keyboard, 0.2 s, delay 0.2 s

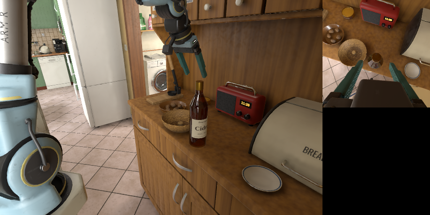R 116 155 664, 35 88 32, 68 0 -74, 67. Camera 476, -2 40 92, 100 5 0

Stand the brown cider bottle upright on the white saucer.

> d9 f22 w9 x9
